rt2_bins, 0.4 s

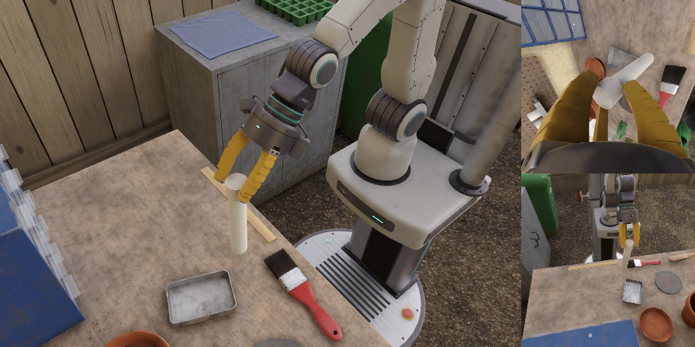R 494 -8 245, 62 -1 -78, -78 -13 -61, 44. Camera 752 387 752, -44 -56 -71, -79 61 1

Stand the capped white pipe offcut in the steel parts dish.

0 191 141 127 130 129 132 169
